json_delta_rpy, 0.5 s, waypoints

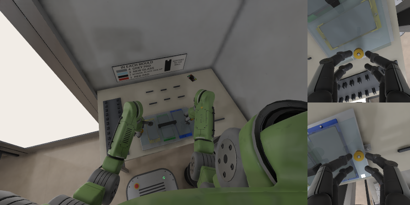R 382 -347 50, -1 0 -100, -27 -96 0, 30, tips 18 -23 147, 18 23 147, -18 23 146, -18 -23 147. L 408 -5 51, 0 0 -100, -90 43 0, 30, tips 19 23 147, 18 -23 146, -18 -23 147, -18 23 146. Base. Head -15 58. Camera 99 -19 838, 51 -14 -85, -26 -97 0

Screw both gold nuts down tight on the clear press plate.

{"right": {"position": {"x": -1.0, "y": -7.7, "z": -0.8}, "rotation": {"roll": -0.1, "pitch": -0.3, "yaw": 24.4}, "grip": 0.04, "thumb": {"thumb_x": 0.0, "thumb_y": 10.4, "thumb_z": -2.7}, "index": {"index_x": 0.0, "index_y": -13.1, "index_z": -3.3}, "middle": {"middle_x": 0.0, "middle_y": -13.1, "middle_z": -3.5}, "ring": {"ring_x": 0.0, "ring_y": 13.1, "ring_z": -3.5}}, "left": {"position": {"x": -7.2, "y": 2.0, "z": -1.2}, "rotation": {"roll": 0.1, "pitch": 0.0, "yaw": 24.7}, "grip": 0.05, "thumb": {"thumb_x": 0.0, "thumb_y": -9.9, "thumb_z": -1.9}, "index": {"index_x": 0.0, "index_y": 11.4, "index_z": -2.2}, "middle": {"middle_x": 0.0, "middle_y": 12.1, "middle_z": -2.5}, "ring": {"ring_x": 0.0, "ring_y": -12.1, "ring_z": -2.5}}, "base": {"forward": 0.1, "left": -0.1, "turn_left": 0.0}}
